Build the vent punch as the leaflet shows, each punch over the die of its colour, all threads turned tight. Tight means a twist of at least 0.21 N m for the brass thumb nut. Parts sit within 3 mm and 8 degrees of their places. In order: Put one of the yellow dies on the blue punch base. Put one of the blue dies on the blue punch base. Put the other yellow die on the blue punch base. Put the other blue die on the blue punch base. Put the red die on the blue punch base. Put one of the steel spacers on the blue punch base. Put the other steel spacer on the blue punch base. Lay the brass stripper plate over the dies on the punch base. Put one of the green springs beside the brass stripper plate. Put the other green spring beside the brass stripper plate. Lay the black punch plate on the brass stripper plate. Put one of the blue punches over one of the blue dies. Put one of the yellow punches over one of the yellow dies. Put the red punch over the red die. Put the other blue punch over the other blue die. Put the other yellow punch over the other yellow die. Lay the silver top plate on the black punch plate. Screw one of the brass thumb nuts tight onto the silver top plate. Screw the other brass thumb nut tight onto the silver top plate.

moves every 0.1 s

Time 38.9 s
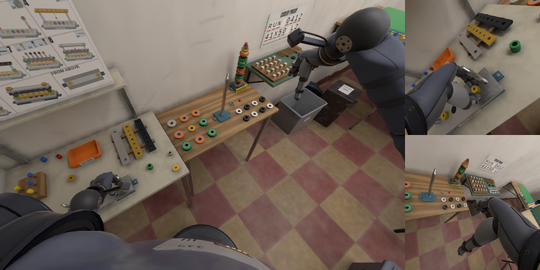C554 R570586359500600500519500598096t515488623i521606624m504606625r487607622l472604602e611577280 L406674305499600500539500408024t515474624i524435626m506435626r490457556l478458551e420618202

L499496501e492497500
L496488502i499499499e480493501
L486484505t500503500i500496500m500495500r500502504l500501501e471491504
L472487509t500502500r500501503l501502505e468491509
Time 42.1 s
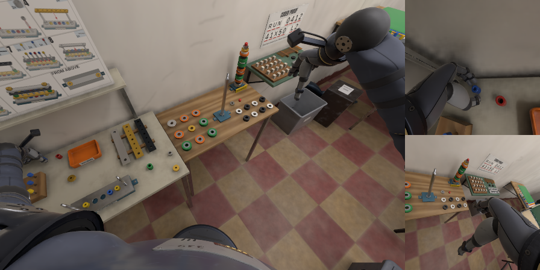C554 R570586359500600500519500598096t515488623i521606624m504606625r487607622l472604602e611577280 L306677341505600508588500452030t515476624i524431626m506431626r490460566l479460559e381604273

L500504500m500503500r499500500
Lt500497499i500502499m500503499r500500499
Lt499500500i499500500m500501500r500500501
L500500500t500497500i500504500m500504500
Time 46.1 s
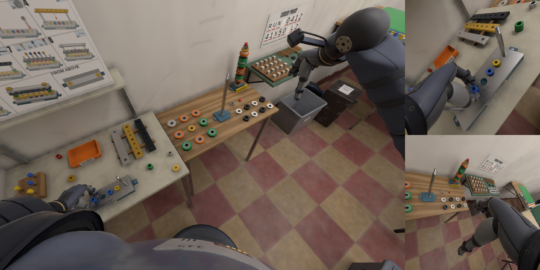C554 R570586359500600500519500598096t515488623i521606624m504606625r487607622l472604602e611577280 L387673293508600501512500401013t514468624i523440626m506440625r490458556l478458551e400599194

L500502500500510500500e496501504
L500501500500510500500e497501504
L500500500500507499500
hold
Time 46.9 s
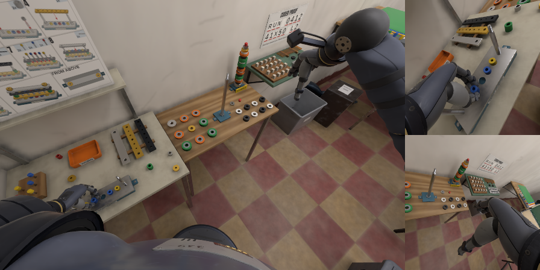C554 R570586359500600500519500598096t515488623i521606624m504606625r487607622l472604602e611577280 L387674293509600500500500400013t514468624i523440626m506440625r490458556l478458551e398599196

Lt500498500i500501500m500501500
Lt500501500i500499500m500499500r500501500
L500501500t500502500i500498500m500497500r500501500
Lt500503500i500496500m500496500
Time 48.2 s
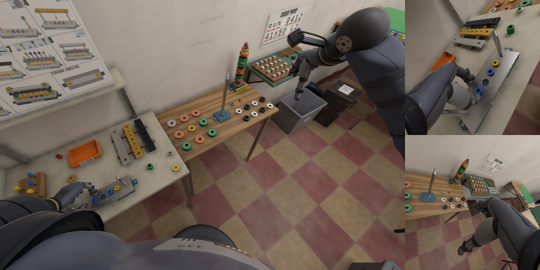C554 R570586359500600500519500598096t515488623i521606624m504606625r487607622l472604602e611577280 L385670294509600500501500400027t514474624i524433626m506431625r490459557l478459551e400601196

L473491520500491501500r500501506l501502506
L465495527499487501500r500501504
L460498531499484502500l501500502
L459500532500483502500r500500502l500500502
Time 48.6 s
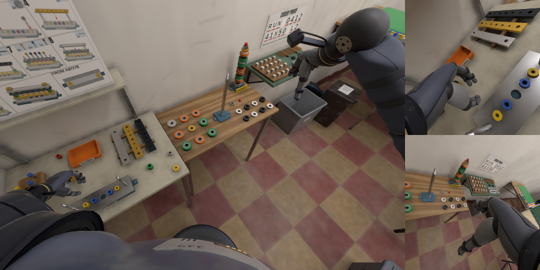C554 R570586359500600500519500598096t515488623i521606624m504606625r487607622l472604602e611577280 L370668306507600501521500402031t514476624i524430626m506430625r490460562l479460556e397608205

L459500532500483503500l500501502
L459500533499483503500r500500502l501501503
L460501533499483503500r500500502l501500502
L460502534499483503500r500500502
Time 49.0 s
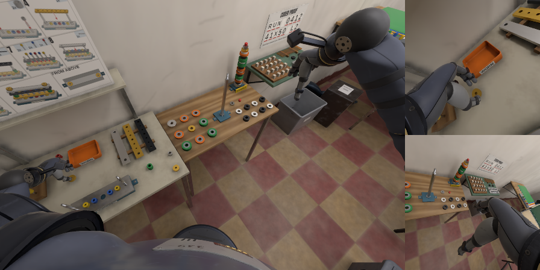C554 R570586359500600500519500598096t515488623i521606624m504606625r487607622l472604602e611577280 L352669320503600501545500411031t514476624i524430626m506430625r490460565l479461559e393615222

L459502534499484502500r500500502
L459502534499484502500
L460504533499484503500
L461505533499489502500
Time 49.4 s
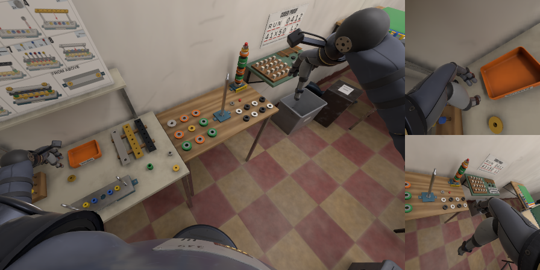C554 R570586359500600500519500598096t515488623i521606624m504606625r487607622l472604602e611577280 L335670335501600500565499424031t514476624i524430626m506430625r490460566l479461560e389617243

L462507532500495501500
L468508526
L477509518
L488505509500500502500
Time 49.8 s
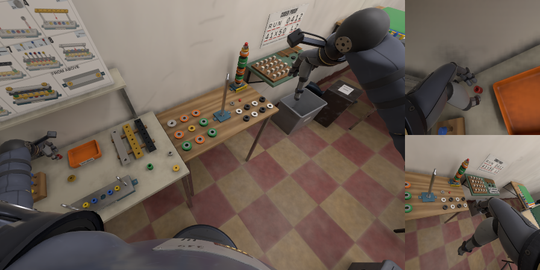C554 R570586359500600500519500598096t515488623i521606624m504606625r487607622l472604602e611577280 L323673345501600500567499425031t514476624i524430626m506430625r490460566l479461560e384611261

L496501503
hold
hold
L501504499
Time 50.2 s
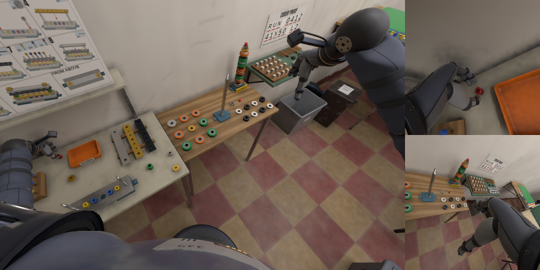C554 R570586359500600500519500598096t515488623i521606624m504606625r487607622l472604602e611577280 L322673345500600500567500425031t514476624i524430626m506430625r490460566l479461560e384611263

L501508499
L501510499
L501509500t501497501i500504500m500504500
L501507500t501497499i500503499m500502499
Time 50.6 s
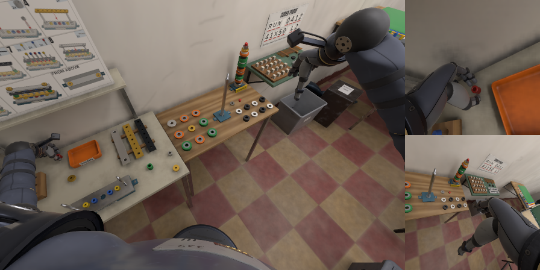C554 R570586359500600500519500598096t515488623i521606624m504606625r487607622l472604602e611577280 L322677345500600500567500425028t515475624i524432626m506432625r490460566l479461560e385612264

L500505499t500498500i500503500m500503500
Lt500497500i500503500m500501500
L500500500t501493499i500504499m500503499r500500497l500500498
Lt500496500i500504500m500505500r500501500l499500500
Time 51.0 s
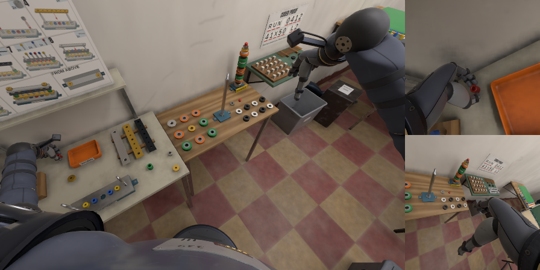C554 R570586359500600500519500598096t515488623i521606624m504606625r487607622l472604602e611577280 L322678345500600500567500425018t516469624i524437625m506435624r490460565l479461559e385612264

Lt500497500i500505500r500500501l500500501
Lm500503501
Lt500497500i500504500m500504500l501500500
Lt500499500i500501500m500501500
Lt500497499i499502499m500501499r500500498l500500498
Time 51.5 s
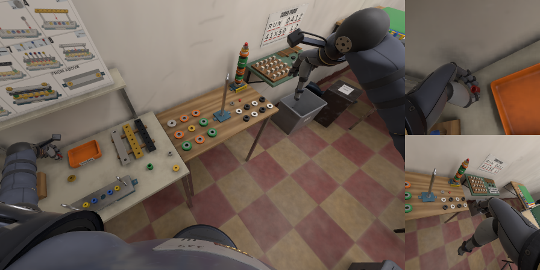C554 R570586359500600500519500598096t515488623i521606624m504606625r487607622l472604602e611577280 L322678345500600500567500425014t515468624i524440626m506439626r490460566l479461560e385612264

L501499499t500496499r500500497l500500497
L504492497t500495499r500500497
L511483494i500503499m500502499r500500497l501500497
L523479487i500504499r500500497
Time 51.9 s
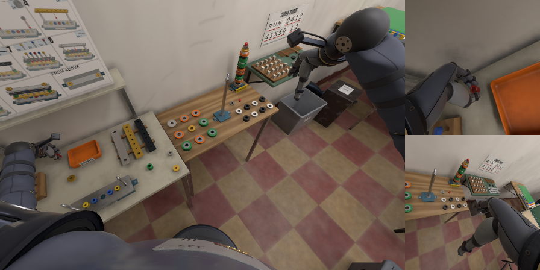C554 R570586359500600500519500598096t515488623i521606624m504606625r487607622l472604602e611577280 L325675343500600500567500425013t515467624i524440625m506439625r490460563l479461556e385613260

L534480479t501495498m500503499r500500497l500499498
L541483473t501494498i499504499l500499498
L543487471t501493498m500503499r500499498l500499498
L543494470i499504499r500499498l500499498
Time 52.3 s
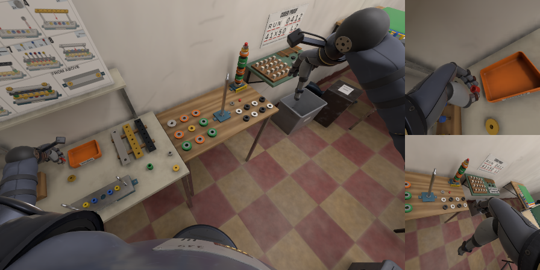C554 R570586359500600500519500598096t515488623i521606624m504606625r487607622l472604602e611577281 L341667333499600501567501425013t515467624i524440625m506439625r490460560l479460554e391618242

L543499469t501493498r500499498l500499498
L544501468r500499498
L544502469
L544502470
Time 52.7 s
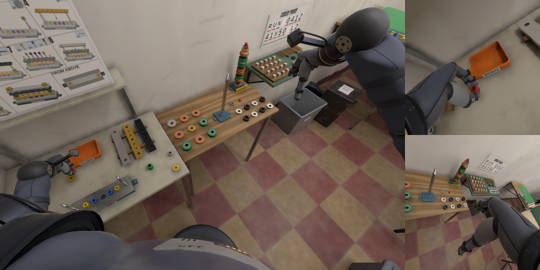C554 R570586359500600500519500598096t515488623i521606624m504606625r487607622l472604602e611577280 L359667319499600500567501426012t515467624i524440625m506439625r490458557l478459552e403622225

L545502471r499499499l500499499
L545502471e525496465
L544502471e511485462
L543504471e501477462
